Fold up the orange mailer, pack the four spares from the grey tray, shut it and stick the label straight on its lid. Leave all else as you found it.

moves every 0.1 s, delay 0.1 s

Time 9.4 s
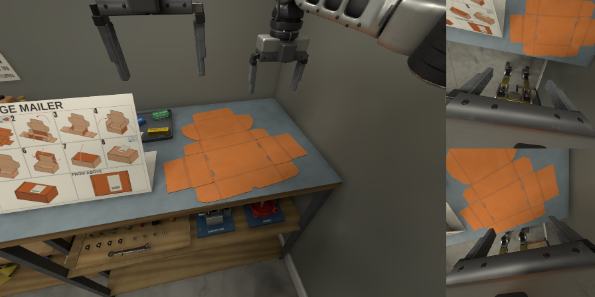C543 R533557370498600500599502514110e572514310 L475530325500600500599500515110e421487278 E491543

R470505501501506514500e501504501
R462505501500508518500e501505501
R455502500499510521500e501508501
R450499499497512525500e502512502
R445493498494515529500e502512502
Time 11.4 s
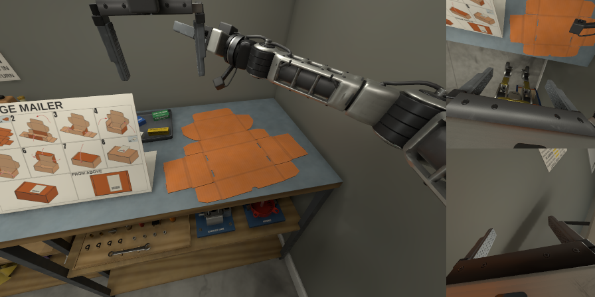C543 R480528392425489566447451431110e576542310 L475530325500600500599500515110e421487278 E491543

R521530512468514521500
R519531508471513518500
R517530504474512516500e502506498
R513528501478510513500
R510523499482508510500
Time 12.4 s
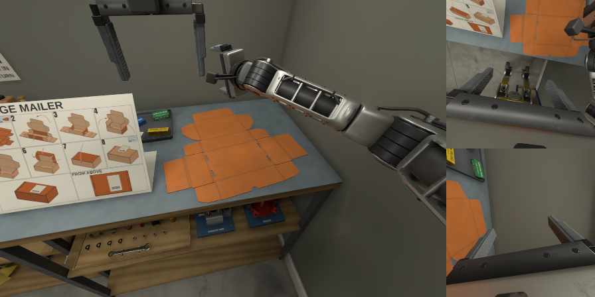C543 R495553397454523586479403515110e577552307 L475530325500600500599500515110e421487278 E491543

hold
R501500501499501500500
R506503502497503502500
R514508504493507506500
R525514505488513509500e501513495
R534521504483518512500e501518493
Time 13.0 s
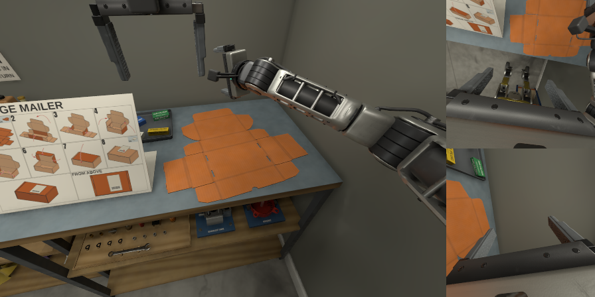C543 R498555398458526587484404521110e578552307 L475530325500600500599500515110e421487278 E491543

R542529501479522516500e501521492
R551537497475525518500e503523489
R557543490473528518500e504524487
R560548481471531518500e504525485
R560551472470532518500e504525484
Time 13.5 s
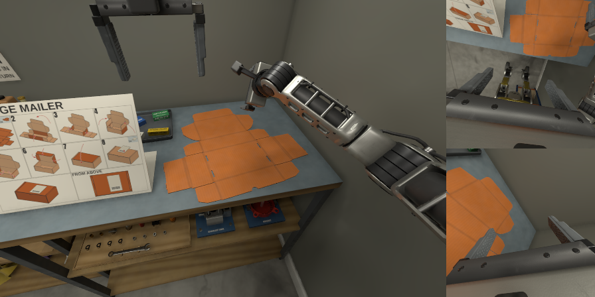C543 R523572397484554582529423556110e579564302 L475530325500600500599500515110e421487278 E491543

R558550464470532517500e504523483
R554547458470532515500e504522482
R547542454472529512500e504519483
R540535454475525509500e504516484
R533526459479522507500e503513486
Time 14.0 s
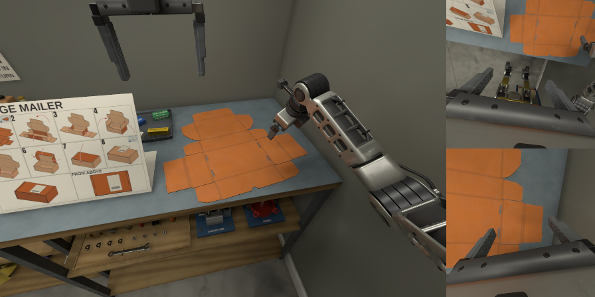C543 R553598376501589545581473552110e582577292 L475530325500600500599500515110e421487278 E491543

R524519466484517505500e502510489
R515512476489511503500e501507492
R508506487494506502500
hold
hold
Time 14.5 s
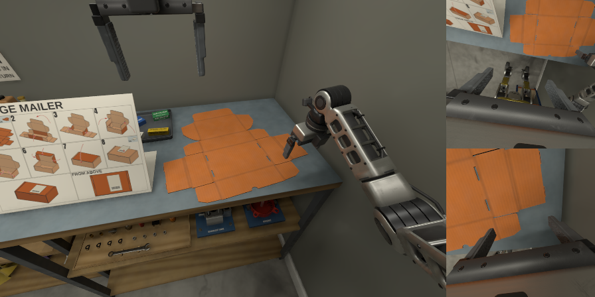C543 R565608360500598519595493532110e584582286 L475530325500600500599500515110e421487278 E491543

hold
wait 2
L503501500500499499500
L508503499499497496500
L515505498497494492500
L522507497496490488500e499503502
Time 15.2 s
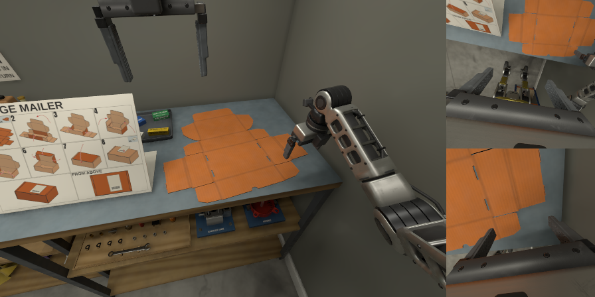C543 R565608360501598519595493532110e584582286 L477530325502600499599498517110e421487279 E491543

L529507496494486485500e500503502
L536505495492483482500e499505504
R500500500499500500500 L541504495489480479500e499507505
L545501495484475477500e498509506
L548495497480471475500e498511507
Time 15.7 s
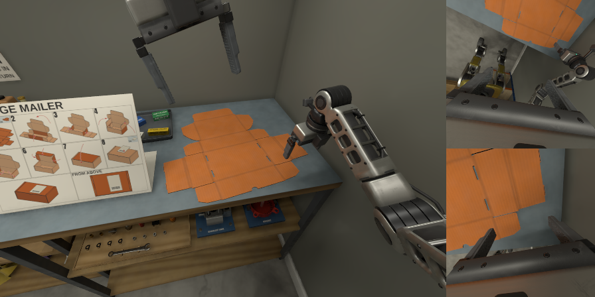C543 R565608360501598519595493532110e583582286 L494534322534594491585474546110e421490280 E491543

L548489500475468474500e497511506
L546484504469465474500e497512506
L543480511464463473500e497514507
L537478519459462473500e497515507
L529479528454461474500e497515507
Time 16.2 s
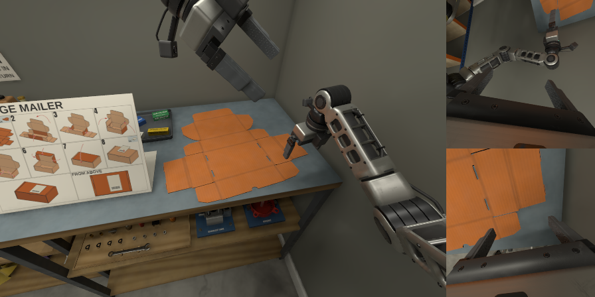C543 R565608360501598518595494532110e583581286 L520527324580559488525485596110e421496284 E491543

L520482536449461475500e497515507
L510489543446461475500e497516507
L501499548445462475500e497517506
L492511550444462476500
L484523548444463477500
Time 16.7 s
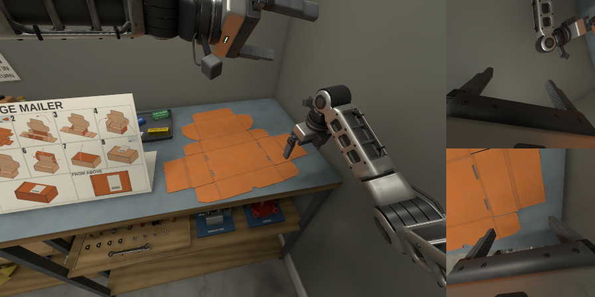C543 R565608360501598518595494532110e583581286 L529520344596517521473575561110e420504288 E491543

L478533543446465478500
L474543537448466479500
L472549528452467481500
L472552518456468484500e498513503
L472551510460470486500e500509503
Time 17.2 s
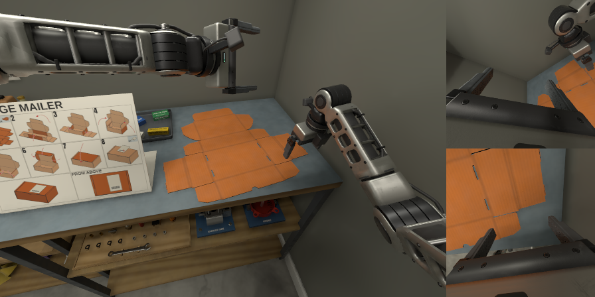C543 R565607360501598518595494532110e583581286 L517539366574526562506589455110e419512290 E491543

L475549503465473489500e500508502
L477545497470476492500e500508502
L481538494475479494500e500506501
L485530493481483495500e500505501
L489523492486488497500
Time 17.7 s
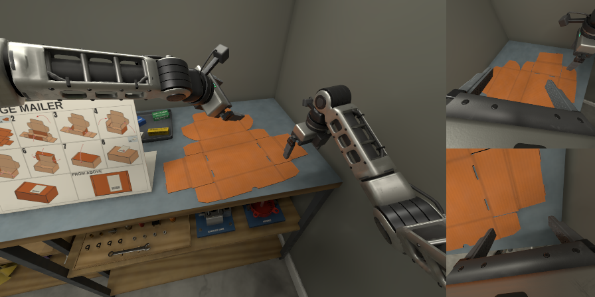C543 R565608360501598518595494532110e583581286 L504565367549556567552543426110e418517291 E491543

L492514494491492498500
L496507497495496499500
hold
hold
R506511501495500498460 L496505495496494500490
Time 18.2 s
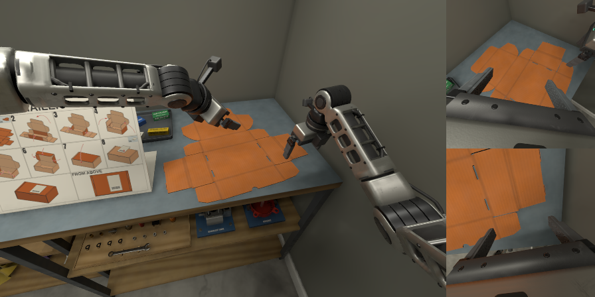C543 R565608360501598518595494532110e583581286 L500572364542564564564529429110e418519292 E491543

R511523503489500496460 L491511490491488500481
R510531503489500496460 L489513488490486500500
R506532501492500496460 L489513488490486500490
R501527499496500498460 L489512487489485501500
R498519499499501499462 L489512487489485501490e505496501
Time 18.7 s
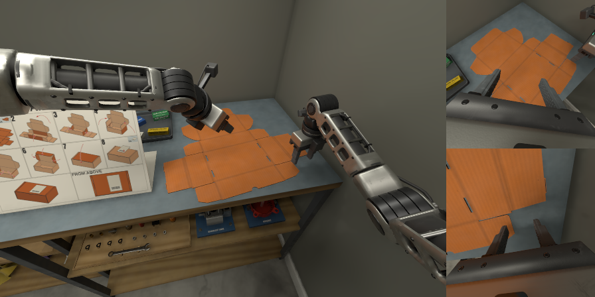C543 R569620361506600503594493533038e580579290 L496577360530573561577519439081e418519292 E491543

R498510499 L490512487490486500500e505496501
L490513487490486500490
L489512487489486500500
L489512487489486500491
L490512487490486500500
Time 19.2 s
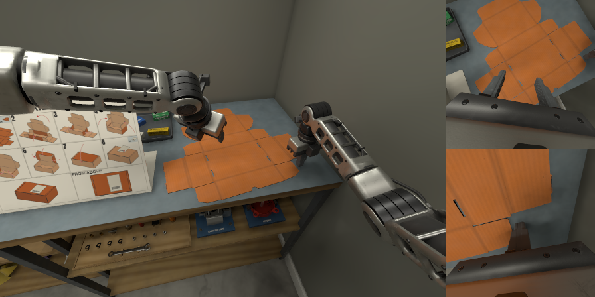C543 R569624361507600503594492532000e579580290 L490584352514585551591509460061e420518293 E491543

L490513486490486500490
L490512486489486500500
L490512486489486500490
L490512486489486500500
L490512486489485501490
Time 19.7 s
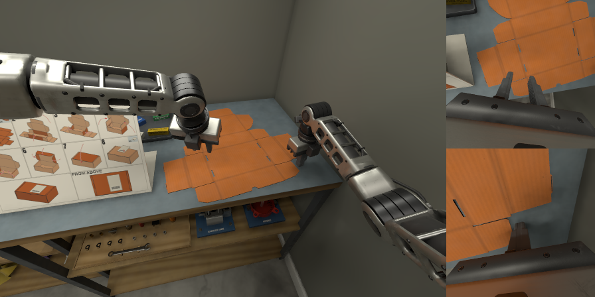C543 R569624361508600503594492532000e579580290 L484591344502594535599503485032e421521293 E491543

L490511486490485501500
L491511486490486500491e501504501
L490511486490486500500e499503500
L491512486489486500493e499505500
L491512486489486500500
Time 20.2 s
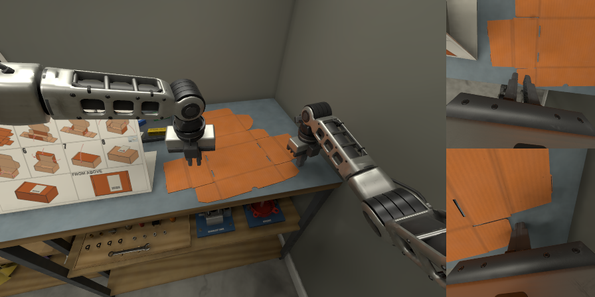C543 R569625361508600503594492532000e579580290 L479597336494599515599504513013e421523294 E491543

L492514487490487500495
L491523487493490500500
L491534487496494500500
L494543492
L498547498e507525502
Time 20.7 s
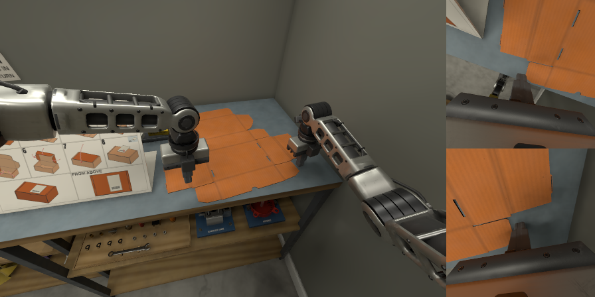C543 R569625361507600503594492532000e579580290 L474608329493600499594507532000e419530293 E491543

L501537501500500500500e509519502
L502522502
L502510501
hold
hold
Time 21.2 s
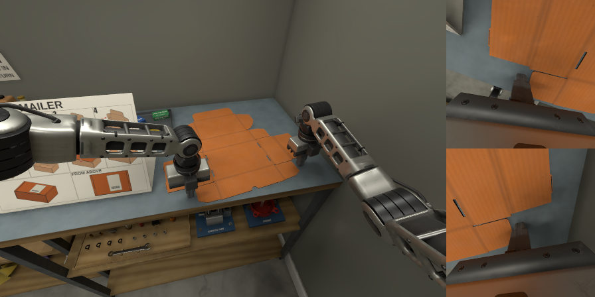C543 R569624361508600503594492532000e579580290 L474624329493600498594507533000e423539294 E491543

R494502498500499501500 L505501501
R489502497 L510501502
R489502497 L512501503
R492502497 L509501502
R493501498 L506500502
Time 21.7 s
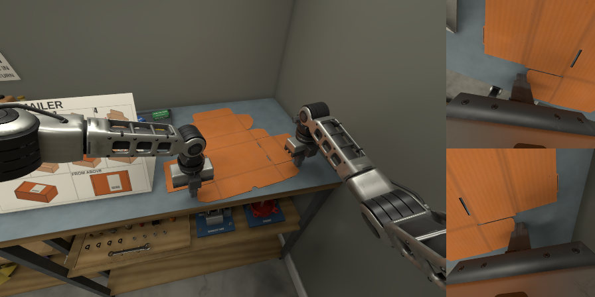C543 R567624360507600503594492533000e579581289 L476624329492600498594508533000e425540295 E491543

R493499498 L506499502
R493495498499499503500 L506494502501500497500
R493490498 L507489502501500496500
R492486498498499504500 L509484503502500496500
R491486498 L509483503502500496500
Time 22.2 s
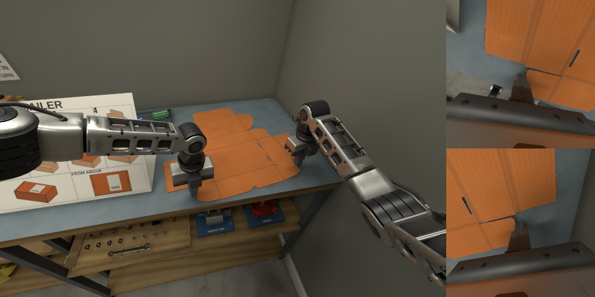C543 R566622360508600503594492533000e579581289 L476622329492600498594508533000e425539295 E491543

R498493500499500503500 L502490500
R506503503 L494501497
R508513504500500502500 L492512497e492503497
R505518502 L495518499500500499500e499507499
R500514499 L501514500
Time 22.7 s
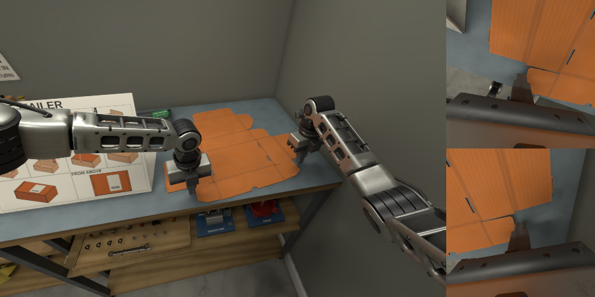C543 R567621361504600501594496533000e579580290 L475621329496600499594504533000e421537294 E491543

R496506498 L505506502
R493501498 L506501502
R492501498 L506500502500500499500
R493498498499500503500 L505498502501500497500
R493495498497499507500 L506494502503500493500
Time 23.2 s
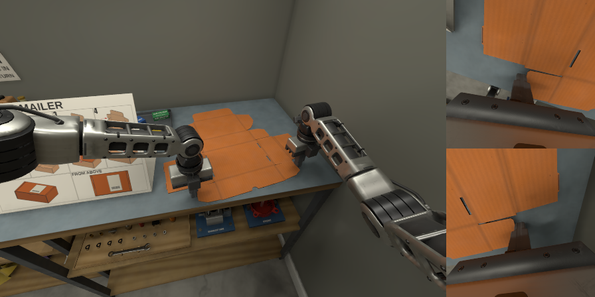C543 R567624360504600502594495533000e579581289 L476625329496600499594504533000e423540294 E491543

R492491498496499511500 L508489502504500489500
R491487498496500513500 L509485503505500487500
R488485497495500515500 L511484504505500485500
R485484495494499516500 L515483505506500484500
R480485494494499515500 L520483507506500484500
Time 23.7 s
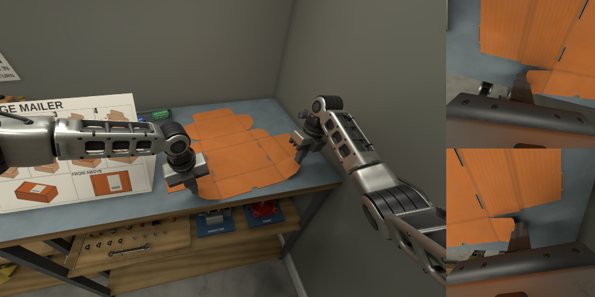C543 R565619360486599496594515532000e579579292 L478619330513599505593486533000e414539291 E491543

R476487492495500514500e498499502 L525484508505500485500
R474489491496500510500e503500499 L528489509503500490500
R473491490498500506500e505500497 L529491510502500494500e515499507
R471497490e504502496 L530497510
R471504490e504502496 L529504511501500499500
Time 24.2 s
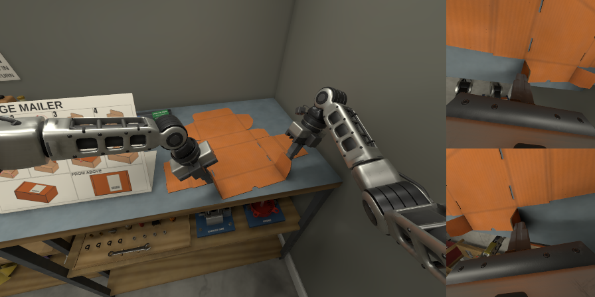C543 R552612355466593488588536531000e579578292 L491612334534593512588464531000e414540291 E491543

R473513490e502504495 L527512510
R476518492500500501500e497507495 L523518508
R483519494 L516520506
R489517496 L510518504
R494514498 L505513502
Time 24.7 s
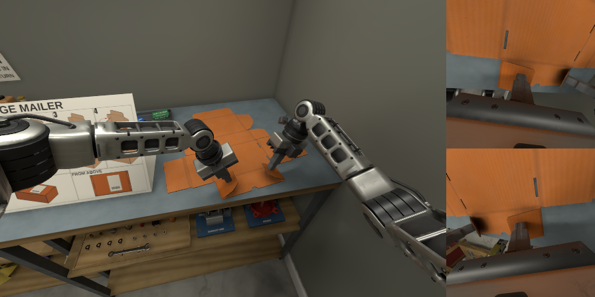C543 R538618350465593488588537531000e579581289 L504618339535593512588463531000e428545294 E491543

R497510497 L503510499500501500500
R499505487500504500500 L501505492500504500500
R500504474499508500500 L499504484500508500500
R500505469499510500500 L498504481500510500500
R501504472499509500500 L498503483499509500500
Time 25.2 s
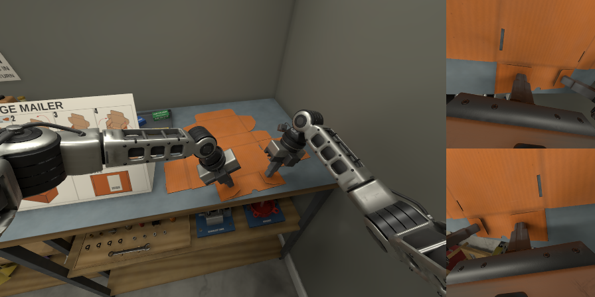C543 R537622345464593491589537526000e581585284 L506622336536593511589463525000e428548294 E491543

R502499484 L498499489499505500500
R504494495 L496493496
R510484502 L490483499
R516477504e518484508 L484477497500500501500e483482498
R521479504500500497500e526476508 L479479495499500503500e483481498
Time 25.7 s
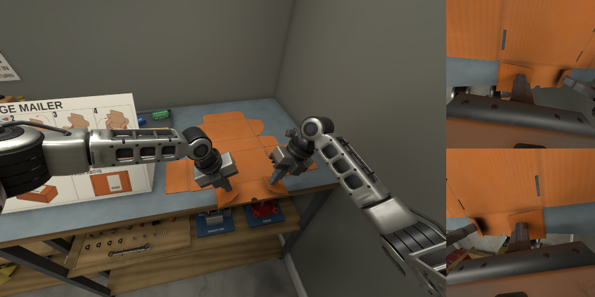C543 R539618338464593493591537518000e585587277 L503618331537593508591463518000e423546293 E491543

R525484505501500494500e524477506 L476484495499500506500e485483497
R528490506502500492500e522478505 L472490495498500508500e488485497
R528494506502500491500e518481503 L471495495498500509500
R518497504501500494500 L482497496498500507500
R506499501 L495499499499500503500
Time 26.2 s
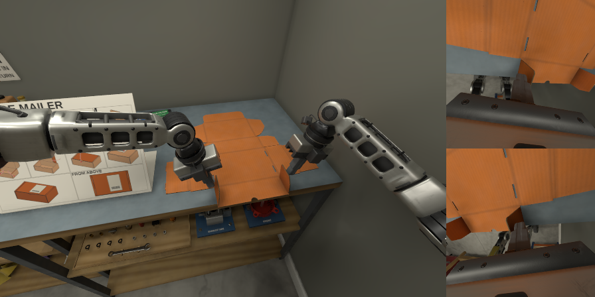C543 R553611341475597496595526519000e598575281 L489611329526596506595474518000e415536291 E491543

L500501500
hold
L500500500
hold
R503502505500500498500 L495501504500500501500
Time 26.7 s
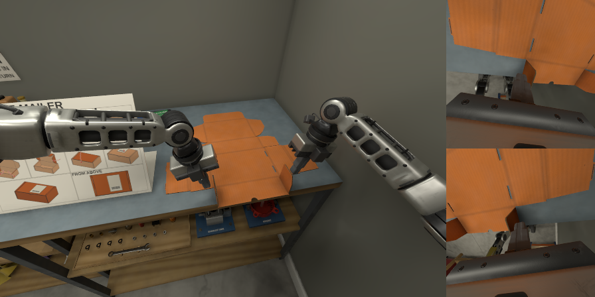C543 R554610341476597496595524519000e598575281 L488611328523597505595476519000e415536292 E491543

R514505522501500493500 L479504514499500507500
R521508537502500489500 L465509525497499512500
R518512544503499487500 L464513532497499513500
R512516546503499486500 L467516535497500513500
R509517546503500486500 L469517536498500513500
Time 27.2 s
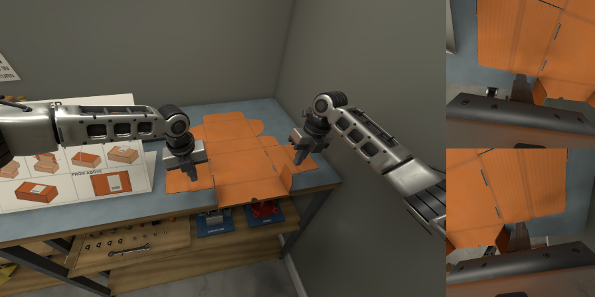C543 R561614355490600498598510520000e592571289 L475614338509600502598491520000e418537293 E491543

R507515541503500488500 L474516532498500512500
R503508523503500493500 L486509518499500507500
L496502504
R500500500
hold
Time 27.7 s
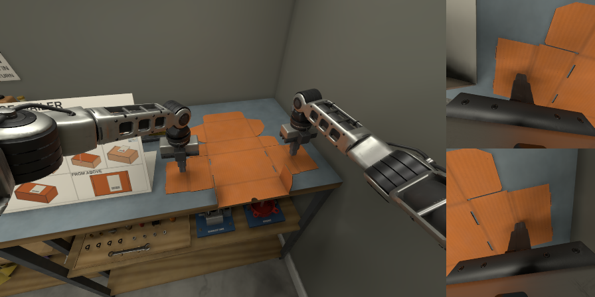C543 R564620370507600501598493520000e579566300 L465620350493600498598507520000e429541295 E491543

B502500500
B513500500
L500500501 B528500500
B541500499
B547500499
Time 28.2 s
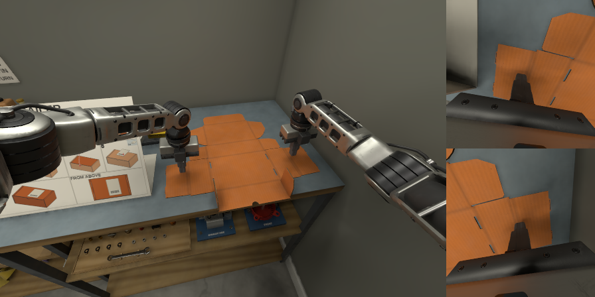C543 R564620371507600502598493520000e580567301 L465620351493600499598507520000e429541296 E491543

B544500500
B532500500
B515500500
hold
hold
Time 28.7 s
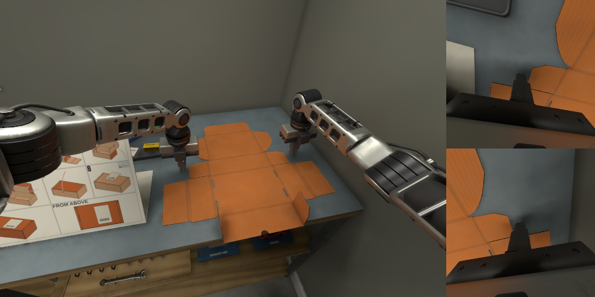C544 R564620370507600501598493520000e580566299 L465620350493600498598507520000e429541295 E491543

hold
hold
hold
hold
R499509500 L501509500
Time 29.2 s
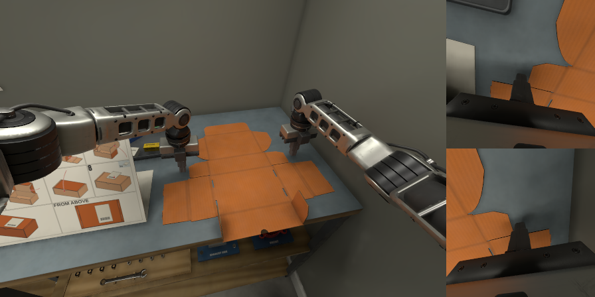C543 R564620371507600502598493520000e580566300 L465620351493600499598507520000e429541295 E491543

R496518500 L502518501
R492514499 L506514502
R490504498 L510504502
R490502498 L511501502
R492502499 L508501502
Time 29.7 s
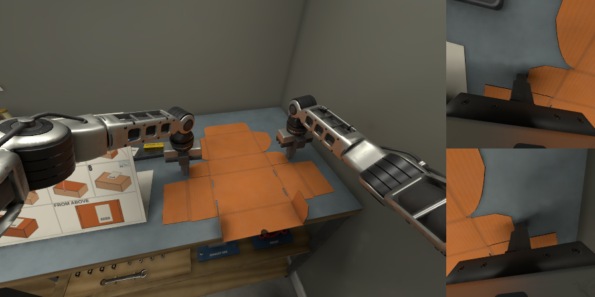C543 R562625371507600502598493520000e578568300 L467625351493600499598507520000e433545296 E491543

R493501499 L506500502
R493499499 L506498501
R493495499499499503500 L507494501501500497500
R492489499 L507488501
R490484499500500504500 L509484501501501496500
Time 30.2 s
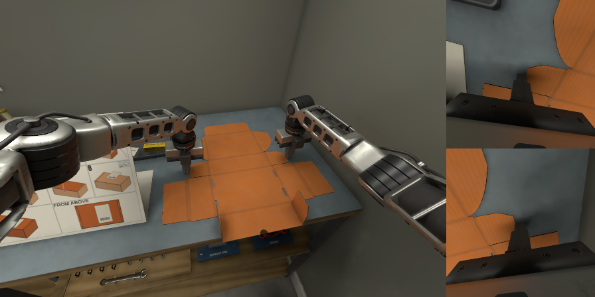C543 R561624370508600502598492519000e578568300 L467624351492600498598508521000e434545296 E491543

R491485499499500505500 L509485501501501496500
R499493501 L502492499
R506502502 L495501498
R508512502 L491513499
R506518501 L494519499500500499500
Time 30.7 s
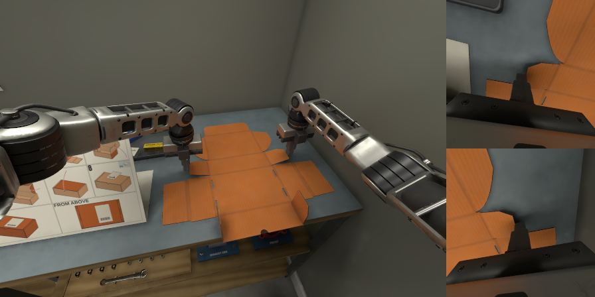C543 R561619370504600501598496520000e579567300 L467619351495600499598505520000e430542295 E491543

R500515500 L500514500
R495506499 L505506501
R493501499 L507501502
R493501499 L506500501e507497502
R493498499500499503500 L506497501501500498500
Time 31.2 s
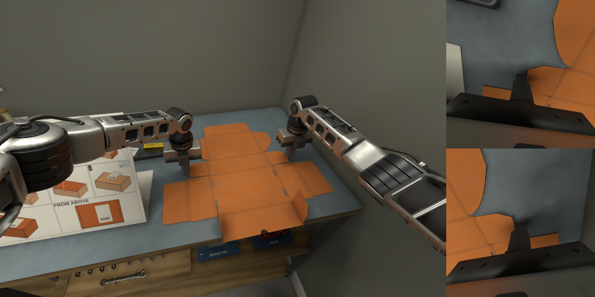C543 R561625370504600501598496519000e577568300 L467625351496600499598504520000e432546295 E491543

R492494499499499507500 L507493501501500495500
R491490499498500511500 L508489501502500492500
R490487499497500514500 L510486501502500490500
R488484498497499516500 L512484501502500488500
R484483498497499517500 L516483502502501488500
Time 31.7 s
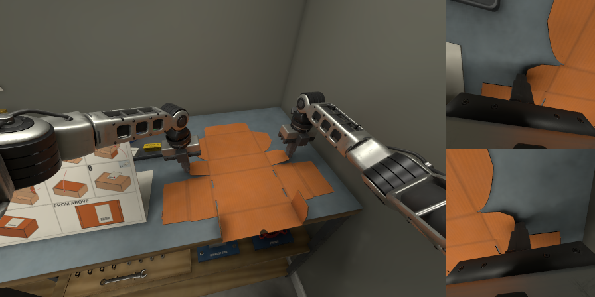C543 R560621370491600498598509519000e579567300 L468621352504600501598496520000e427543295 E491543

R479484496497500516500 L521483503503501488500
R474486495497500514500 L527484504503500487500
R472490495498500510500 L530489505502500487500
R471492495499500507500 L530492506502500488500
R469497494 L530499506502500491500
